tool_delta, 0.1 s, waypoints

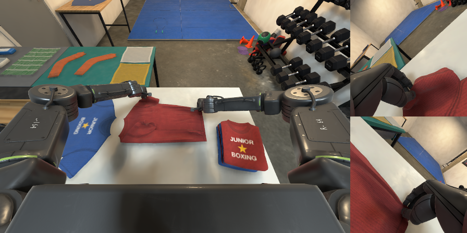R 152 597 445, 0 100 5, 0 -5 100, 3, tips 13 34 103, 17 49 105, 3 49 105, -11 45 102, -23 46 92. L -200 586 534, 0 100 3, 0 3 -100, 0, tips 13 -35 103, 17 -48 105, 3 -47 104, -11 -43 103, -23 -45 92. Base. Head 0 57. Camera 622, 0 84 55, 100 0 0

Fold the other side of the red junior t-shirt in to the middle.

R500496490497500500497t500506498i500494499m500499499r500500500l500501500 L500511482501500500501t500495498i500505498m500501500r500499500l500500500 B500500500 E498500
